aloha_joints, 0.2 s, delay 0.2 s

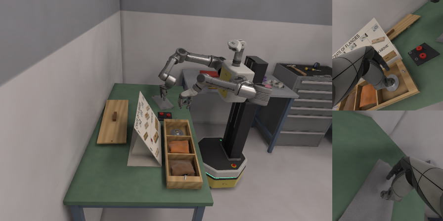R joints 100 24 -97 73 -95 101 -40, 625 -31 45, 0 -1 -100, 27 -96 1, 24, tips 14 23 134, 17 78 135, 7 47 80, -11 43 71. L joints 72 101 -60 118 -96 62 -139, 524 368 183, 0 1 -100, -100 0 0, 14, tips 15 -29 134, 16 -72 135, 7 -47 80, -11 -43 71. Torso joints 609. Base. Camera 814 1566 866, -12 -85 -51, -99 10 7
[1.249, 1.766, -1.042, 2.062, -1.669, 1.084, -2.425, 0.13, 0.015, -0.029, 0.134, 0.016, -0.072, 0.135, 0.007, -0.047, 0.080, -0.011, -0.043, 0.071, 1.752, 0.413, -1.689, 1.276, -1.662, 1.759, -0.694, 0.23, 0.014, 0.023, 0.134, 0.017, 0.078, 0.135, 0.007, 0.047, 0.080, -0.011, 0.043, 0.071, 0.609, 0.000, 0.000, 0.000]

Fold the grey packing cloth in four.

[1.249, 1.765, -1.042, 2.061, -1.670, 1.084, -2.425, 0.14, 0.015, -0.029, 0.134, 0.016, -0.071, 0.135, 0.007, -0.047, 0.080, -0.011, -0.043, 0.071, 1.747, 0.410, -1.691, 1.267, -1.662, 1.760, -0.692, 0.23, 0.014, 0.022, 0.134, 0.016, 0.078, 0.135, 0.007, 0.047, 0.080, -0.011, 0.043, 0.071, 0.609, 0.000, 0.000, -0.001]
